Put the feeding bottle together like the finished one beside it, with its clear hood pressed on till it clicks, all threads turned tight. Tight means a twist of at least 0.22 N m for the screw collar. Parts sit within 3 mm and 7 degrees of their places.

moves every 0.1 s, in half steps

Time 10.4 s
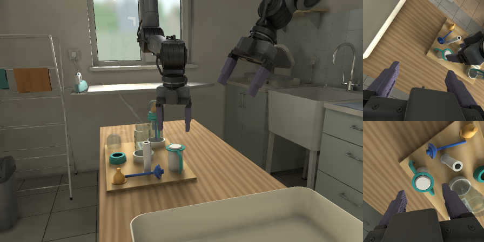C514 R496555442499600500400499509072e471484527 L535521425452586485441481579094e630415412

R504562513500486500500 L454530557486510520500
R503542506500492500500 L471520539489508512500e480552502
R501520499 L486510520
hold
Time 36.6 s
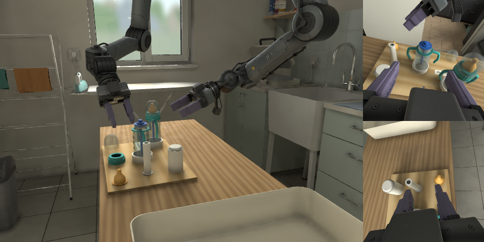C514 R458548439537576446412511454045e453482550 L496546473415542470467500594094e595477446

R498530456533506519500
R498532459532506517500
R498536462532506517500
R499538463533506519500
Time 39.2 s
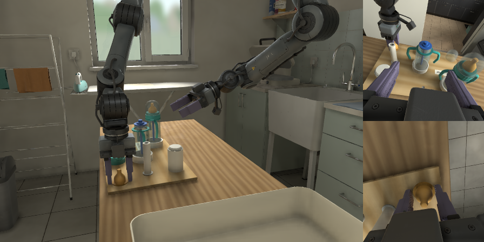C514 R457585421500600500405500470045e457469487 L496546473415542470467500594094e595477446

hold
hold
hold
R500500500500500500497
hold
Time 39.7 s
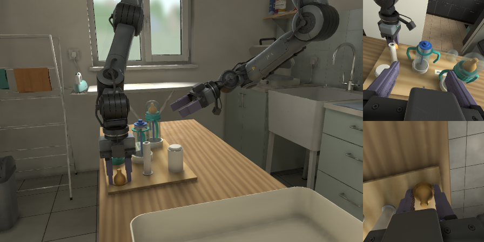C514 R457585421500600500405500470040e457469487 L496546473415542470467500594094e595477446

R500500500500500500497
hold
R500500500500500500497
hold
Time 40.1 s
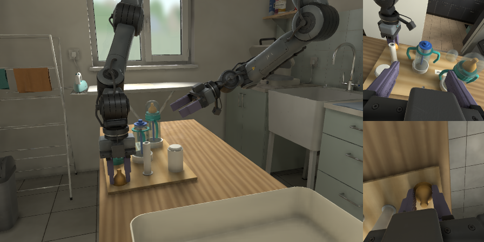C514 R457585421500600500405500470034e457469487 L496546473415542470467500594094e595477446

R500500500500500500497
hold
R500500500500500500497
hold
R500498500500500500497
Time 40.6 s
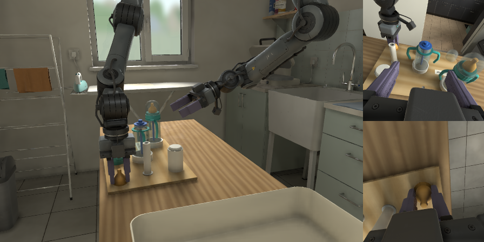C514 R457585421500600500405500470031e457469487 L496546473415542470467500594094e595477446

R500484500500502500497
R501466504500502500497
R505450520500504500497
R508438536500508500497e479540588
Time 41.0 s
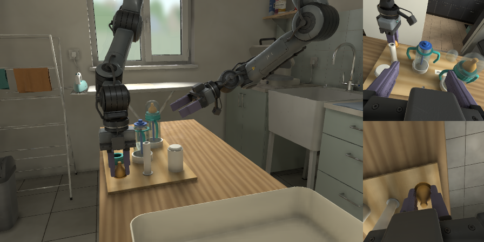C514 R458578422500600499404500472029e454475498 L496546473415542470467500594094e595477446

R511426549500510500497
R512420559500510500497
R515422567501510499497
R514424573501512499500
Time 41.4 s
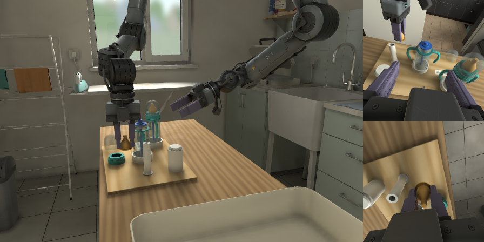C514 R461561435500600499402500479027e455482519 L496546473415542470467500594094e595477446

R515430577500512500497
R518438583501512501500
R520452589503512500497
R520466589501512499500
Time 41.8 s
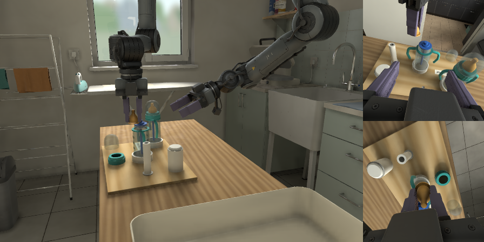C514 R464547453500600499401500488026e467484539 L496546473415542470467500594094e595477446

R516490569501508499497
R508514542
R503518516500502500500
R503508506501502501497
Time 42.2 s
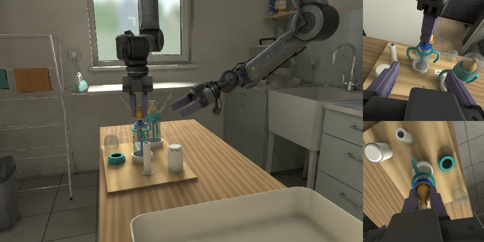C514 R466548463500600499400500492026e468483550 L496546473415542470467500594094e595477446

hold
hold
R499506499
R496512498500500500497
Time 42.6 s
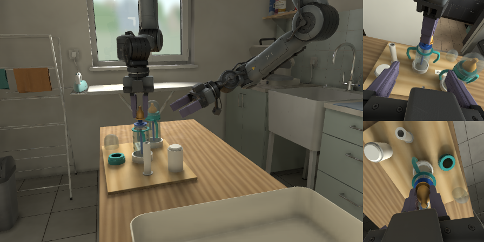C514 R467548463500600500400500492025e467483549 L496546473415542470467500594094e595477446

R499514499
R500512500
R501512501
R500510500
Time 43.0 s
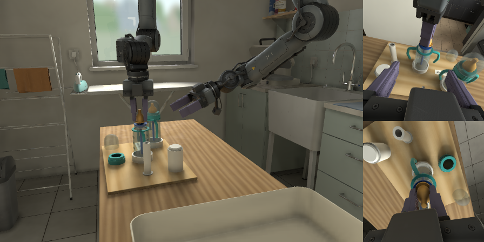C514 R466551463500600500400500492025e464483549 L496546473415542470467500594094e595477446

R500506500
R500504500
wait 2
R500502500500500500540 L500500500500500500474
R500502500500500500540
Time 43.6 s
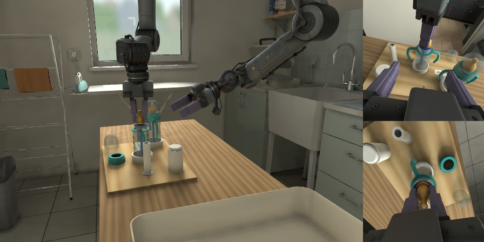C514 R466552463500600500400500492025e464483549 L496546473415542470467500594094e595477446

R500502500500500500540
R500502500500500500540
R500502500500500500540
R500500500500500500529
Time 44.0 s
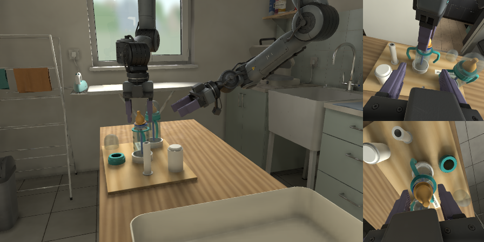C514 R466552463500600500400500492064e464483549 L496546473415542470467500594068e595477446

hold
hold
R500490500 L499504499
R500472500 L495508497
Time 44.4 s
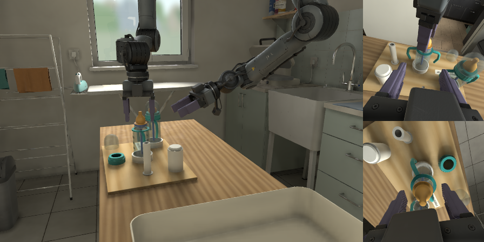C514 R466550463500600500400500492071e464483549 L496546473415542470467500594068e595477446

R500456500 L488514495
R501450501 L481520493
R486452496500506500500 L476526492e474508504
R461458489500518500500 L474530491e470510505
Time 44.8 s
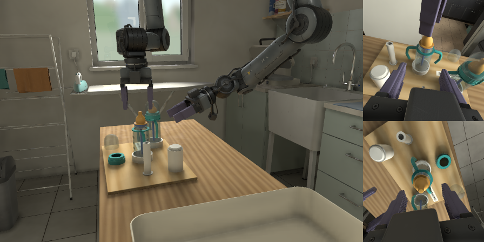C514 R464540462500600500400500496071e474483549 L491551471415542470467500594068e591479447

R434476484500530500500 L472532490
R418502480500536500500 L472532490
R420534480500538500500 L472528490
R443566484500538500500 L471524491
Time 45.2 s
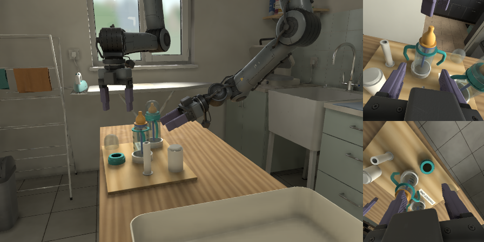C514 R448543458501600500403501523071e475484542 L485558469414542470467500594068e585481450

R469588493500538500500 L474522491
R489598499499538501500 L474520491
R499602501499530501500 L472516490
R501604501 L474514491
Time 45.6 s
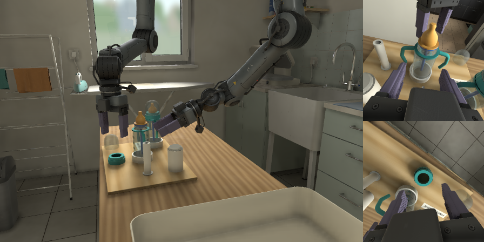C514 R445565458500600500411500545071e462484542 L479562467415542470467500594068e580482452

R500592500500504500500 L478510490
R500568503e470498481 L483508493
R501540501 L492506497
R501516501
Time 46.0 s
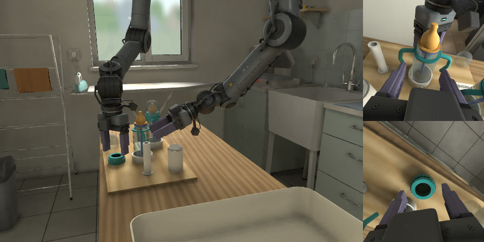C514 R445578458500600500411500546071e455484538 L476563466415542470467500594068e577482453

R503504500 L500500500
hold
hold
R499518499 L485508495
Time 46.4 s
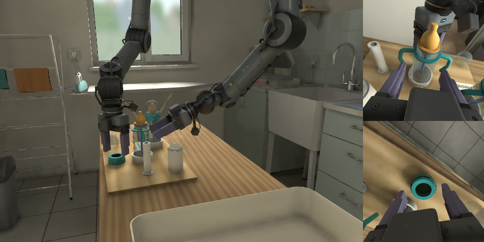C514 R446578458500600500411500546071e455484538 L475563466415542470467500594068e577482453

R499534499 L468516491
R499532499 L457520488
R500524500 L455522486
R501512501499500501500 L465518488
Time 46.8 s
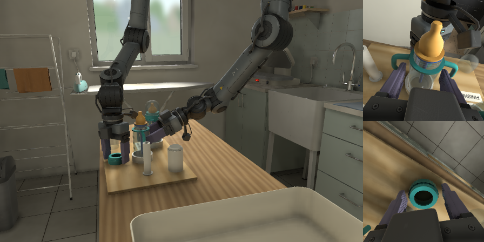C514 R445585457500600500411500546071e454484534 L466568463414542470467500594068e569483457

L475512490e468498507
R501500501 L488508495
hold
hold
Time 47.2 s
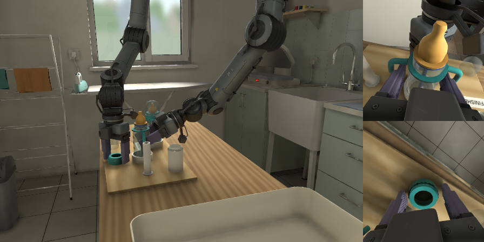C514 R445585458500600499411500546071e454484535 L464569462415542470467500594068e565483458

hold
hold
hold
R500500500500500500482 L500500500500500500482
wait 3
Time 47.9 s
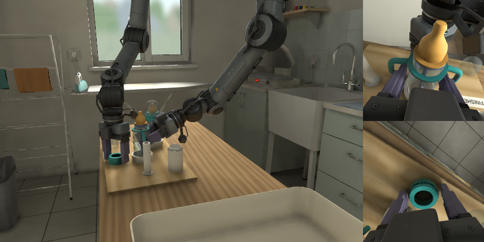C514 R445585458500600499411500546060e454484535 L464569462415542470467500594058e565483458

hold
hold
R500492500
R500476500500500500494
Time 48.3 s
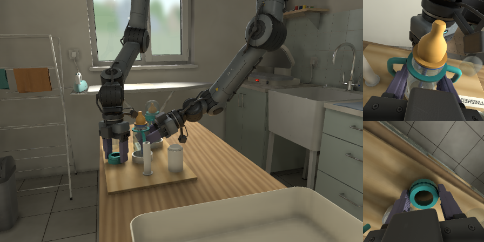C514 R445583458500600499411500546057e454484535 L464569462415542470467500594055e565483458

R500454500
R500430500 L500500500500500500490
R501414499501494499500
R501402499501482499500
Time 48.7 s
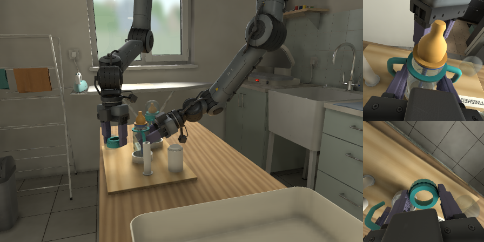C514 R446567457500600499410501543057e457484541 L464569462415542470467500594055e565483458

R508398500500472500500
R521400505501468501500
R535404509503466500500
R546408513501466499500
